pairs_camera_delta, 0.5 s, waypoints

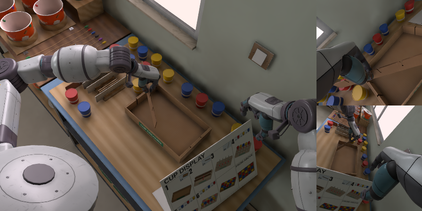R 304 58 900, -2 54 84, -37 -79 50, 48, tips 22 11 153, 22 104 155, 8 55 93. L -45 -74 1261, -6 54 84, -91 31 -26, 0, tips 21 -50 153, 25 -67 154, 9 -56 79. Camera 1169, 2 -54 -84

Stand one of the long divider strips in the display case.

R: position x=+0 y=+0 z=+0 rotation rx=+0.1 ry=+0.0 rz=+0.0 grip=-1 thumb thumb_x=+0 thumb_y=+0 thumb_z=+0 index index_x=+0 index_y=+0 index_z=+0 middle middle_x=+0 middle_y=+0 middle_z=+0 | L: position x=+83 y=+39 z=-20 rotation rx=-0.1 ry=-14.4 rz=-16.9 thumb thumb_x=+2 thumb_y=-16 thumb_z=-6 index index_x=+3 index_y=+16 index_z=-6 middle middle_x=+0 middle_y=+0 middle_z=+0
